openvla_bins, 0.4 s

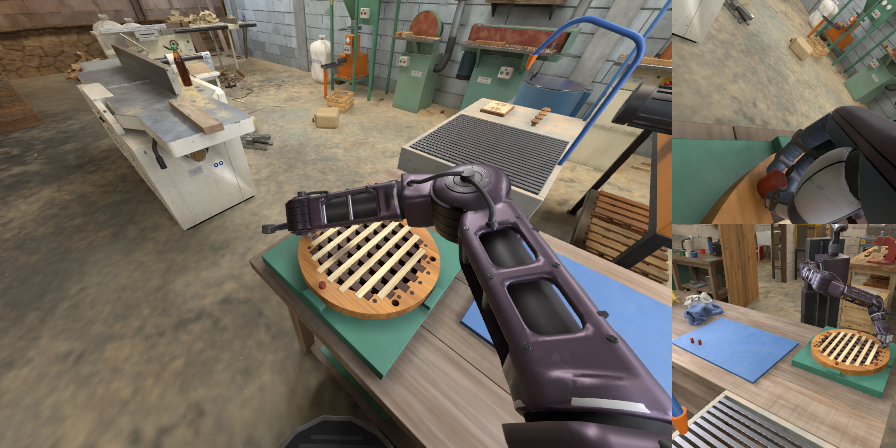R -72 23 632, 1 64 77, -2 -77 64, 3, tips 10 32 103, 19 52 106, 4 43 104, -8 36 47, -19 35 43. Base. Camera 537, 0 -71 -70

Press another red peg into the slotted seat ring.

128 128 128 128 128 128 18 123 112 134 130 145 135 128 132 129 128 128 128 128 128 128 128 128 128
